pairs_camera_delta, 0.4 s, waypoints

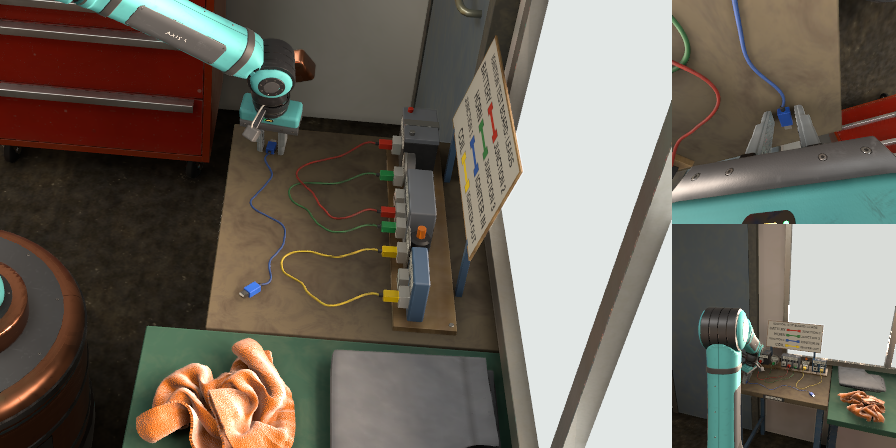R -126 -152 2177, -5 56 83, -98 -17 6, 30. Camera 1312, 10 -76 -64

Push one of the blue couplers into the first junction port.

position x=+0 y=-2 z=-2 rotation rx=-0.1 ry=+0.7 rz=+0.7 grip=-30
